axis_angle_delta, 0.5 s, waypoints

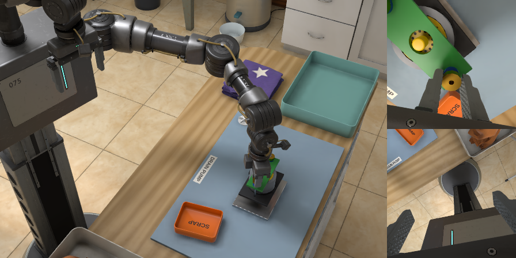R 315 38 1473, 0 0 -100, 0 -100 0, 110. L 611 415 1006, 0 0 -100, 81 -59 0, 25. Base. Camera 1213 -418 2281, -51 47 -72, 69 73 -1

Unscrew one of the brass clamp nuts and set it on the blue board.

right position: 0.0 0.0 0.0
left position: -0.2 -0.2 3.8; rotation: 0.00 0.00 -1.00 17.4; gripper: 1.5
